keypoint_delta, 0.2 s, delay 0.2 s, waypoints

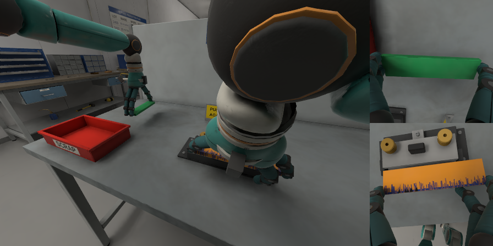R 92 185 188, 19 85 49, 90 5 -43, 126, tips 0 -86 139, 12 89 137, -12 51 150. L -194 198 542, 0 100 0, 27 0 96, 126, tips 0 86 139, 12 -86 140, -12 -86 140. Base. Head 41 27. Camera 267, 0 46 89, 100 0 0

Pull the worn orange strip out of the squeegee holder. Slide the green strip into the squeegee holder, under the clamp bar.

R504493498504500498496500502t500514506i500478510m500500500 L500500500t500461511i500534511m500531510 E499500
